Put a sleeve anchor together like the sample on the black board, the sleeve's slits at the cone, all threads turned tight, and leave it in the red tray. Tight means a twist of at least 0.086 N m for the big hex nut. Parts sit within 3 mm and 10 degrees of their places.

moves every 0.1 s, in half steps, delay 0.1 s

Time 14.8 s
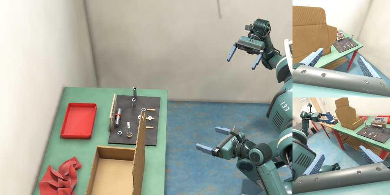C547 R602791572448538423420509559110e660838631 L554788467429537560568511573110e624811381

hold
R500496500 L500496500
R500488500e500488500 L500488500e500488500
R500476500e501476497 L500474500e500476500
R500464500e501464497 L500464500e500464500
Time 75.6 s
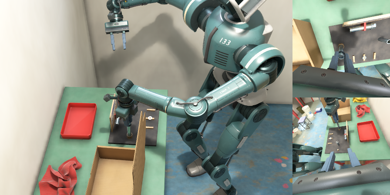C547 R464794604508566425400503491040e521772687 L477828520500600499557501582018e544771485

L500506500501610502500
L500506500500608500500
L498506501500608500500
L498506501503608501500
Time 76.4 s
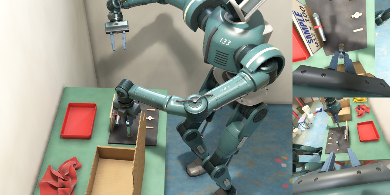C547 R464794604508566425400503491040e521772687 L477828520500600500579500439018e544767485

L498504501501608502500
L498504501501608502500
L498502501501608502500
L498502501501586502500
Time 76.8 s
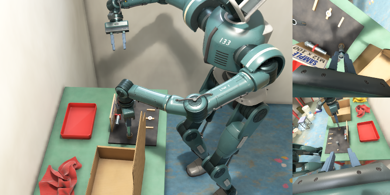C547 R464794604508566425400503491040e521772687 L477828520500600500511500401018e543766485

L498502501501542502500
hold
hold
L498502501500500500511
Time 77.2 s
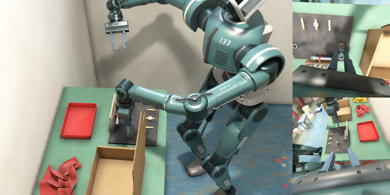C547 R464794604508566425400503491040e521772687 L477829520500600499473500404018e543766485

hold
L500500500
hold
L500498500501492502500
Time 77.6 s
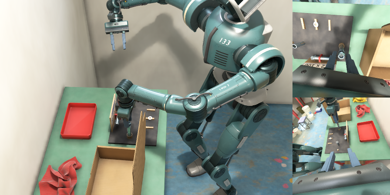C547 R464794604508566425400503491040e521772687 L477829520500600499473500404029e543766485

L500500500500456500500
L500498500499416498500
L500498500501396497500
L500500500500392500500e504512499
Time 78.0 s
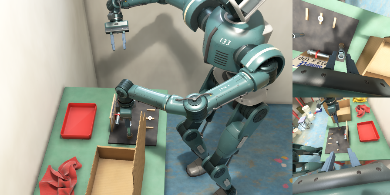C547 R464794604508566425400503491040e521772687 L477828520500600499504499400029e543766485

L500500500500390500500
L500500500499392498500
L500500500501392497500
L500500500499392498500
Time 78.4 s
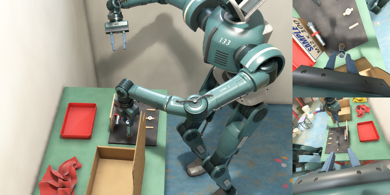C547 R464794604508566425400503491040e521772687 L477828520500600500575500434029e544768485

L501500497499392498500
L500500500500392500500
L500500500500392500500
L500500500499392498500
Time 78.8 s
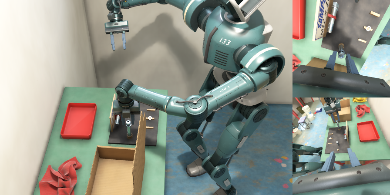C547 R464794604508566425400503491040e521772687 L477828520500600500600500508029e544769485

L500502500499390498500
L500502500499390498500
L500500500499392498500e503514503
L500500500500392500500
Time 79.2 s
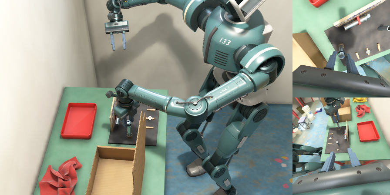C547 R464794604508566425400503491040e521772687 L477828520500600500563500578029e544770485

L500502500500392500500
L500500500499392498500
L500500500499392498500
L500500500499392498500
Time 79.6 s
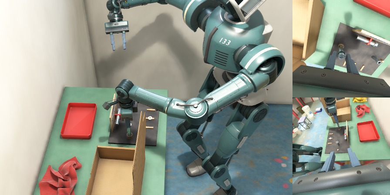C547 R464794604508566425400503491040e521772687 L477828520500600500487500599029e544773486

L500500500499392498500
L501500502499392498500
L500502500500392500500
L502502499500392500500
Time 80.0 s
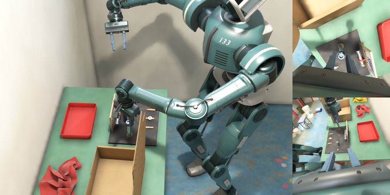C547 R464794604508566425400503491040e521772687 L477828520500600500420500560029e544774486

L502500499499392498500e503520508
L500500500499398498500
L500500500499436498500
L500500500500478500500
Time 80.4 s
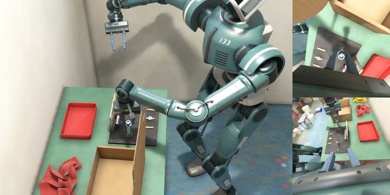C547 R464794604508566425400503491040e521772687 L477828520500600500401500485029e545778487

hold
L500500500500500500500
L500500500500500500471
hold
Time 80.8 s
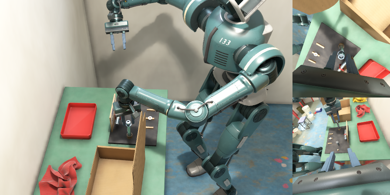C547 R464794604508566425400503491040e521772687 L477828520500600500403500475029e545778487

hold
hold
hold
hold
L500500500500508500500
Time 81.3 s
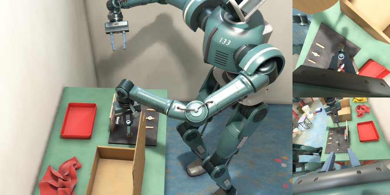C547 R464794604508566425400503491040e521772687 L477828520500600500403500476018e545778487

L500502500500544500500
L500502500500584500500
L500504500501604502500
L500504500501608502500
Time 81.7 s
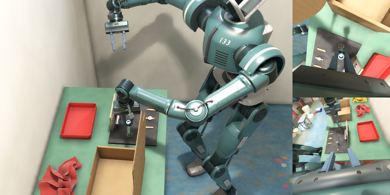C547 R464794604508566425400503491040e521772687 L477828520500600500400500507018e545777487

L500506500501608502500
L498506501501608502500
L500506500501608502500
L500508500501608502500
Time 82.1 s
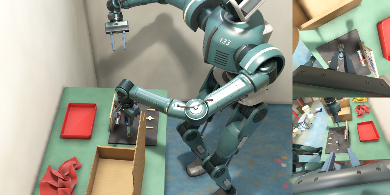C547 R464794604508566425400503491040e521772687 L477828520500600500436500577018e545774486

L500508500501608502500
L500508500501608502500
L500506500501608502500
L498506501501608502500
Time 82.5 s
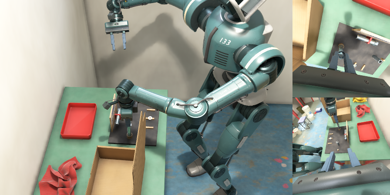C547 R464794604508566425400503491040e521772687 L477829520500600500511500599018e544772485

L498506501501608502500
L501506502501608502500
L500506500501608502500
L500506500500608500500
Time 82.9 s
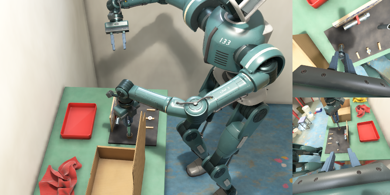C547 R464794604508566425400503491040e521772687 L477829520499600500579501561018e544770485

L500506500500608500500
L500506500501608502500
L500506500501610502500
L500506500501610502500
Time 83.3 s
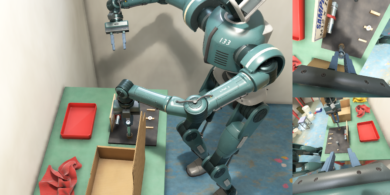C547 R464794604508566425400503491040e521772687 L477829520500600500599500486018e544768485

L498506501501608502500
L498506501501608502500
L498504501501608502500
L500504500501608502500
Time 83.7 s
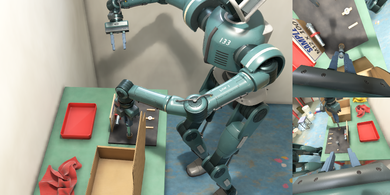C547 R464794604508566425400503491040e521772687 L477829520500600500558500419018e543767485

L498502501501608502500
L498502501501600502500
L498500501501564502500
hold
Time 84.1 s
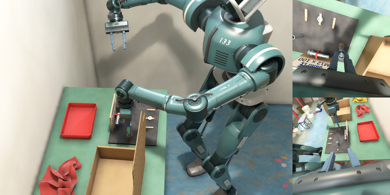C547 R464794604508566425400503491040e521772687 L477829520500600500484500401018e543766485

hold
hold
L498500501500500500511
hold
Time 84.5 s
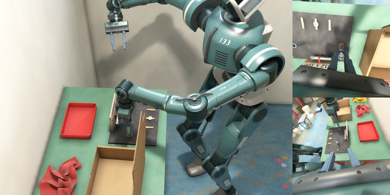C547 R464794604508566425400503491040e521772687 L477829520500600500474500403018e543766485

L500500500
hold
L500500500500476500500
L500500500500434500500
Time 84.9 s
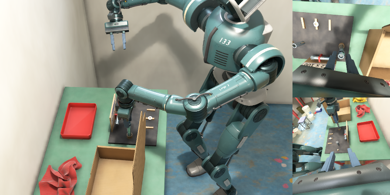C547 R464794604508566425400503491040e521772687 L477829520500600500474500403029e543766485

L500498500500404500500
L502498499499392498500
L502500499499390498500
L500500500499392498500e503512501
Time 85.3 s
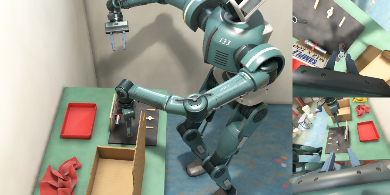C547 R464794604508566425400503491040e521772687 L477829520500600500535500406029e543766484

L500500500500392500500
L500502500502392499500
L500500500501392497500
L500500500499392498500
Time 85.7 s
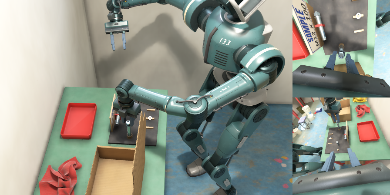C547 R464794604508566425400503491040e521772687 L477829520500600500592500460029e544768484

L500500500499392498500
L500500500499392498500
L500500500499392498500
L500502500500392500500
